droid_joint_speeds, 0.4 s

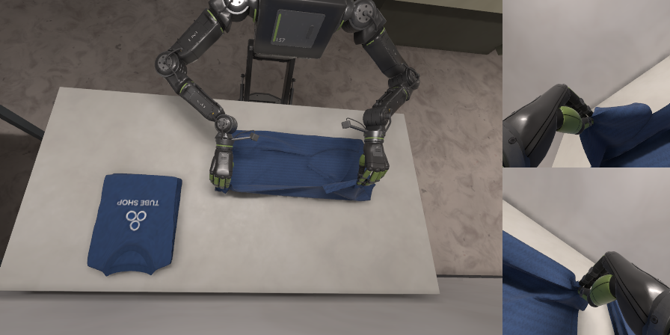R joints 57 47 -69 100 8 -55 73, 629 -222 890, 47 -1 -88, 88 -4 47, 0, tips 15 33 124, 20 47 124, 4 45 124, -13 47 121, -28 49 110. L joints 49 53 -48 110 15 -54 56, 615 251 983, 57 -1 -82, -82 3 -57, 0, tips 14 -38 125, 21 -50 126, 3 -49 126, -12 -47 122, -28 -48 109. Torso joints 386. Base. Camera 833 -207 1740, -31 9 -95, -2 99 10

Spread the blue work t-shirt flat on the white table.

[-0.24, 0.25, 0.06, 0.14, -0.36, 0.56, 0.12, 1.00, 0.000, 0.000, 0.000, 0.000, 0.000, 0.000, 0.000, 0.000, 0.000, 0.000, 0.000, 0.000, 0.000, 0.000, 0.000, -0.55, 0.26, 0.18, 0.33, -0.54, 0.37, 0.37, 1.00, 0.000, 0.000, 0.000, 0.000, 0.000, 0.000, 0.000, 0.000, 0.000, 0.000, 0.000, 0.000, 0.000, 0.000, 0.000, 0.000, 0.000, 0.000, 0.000]
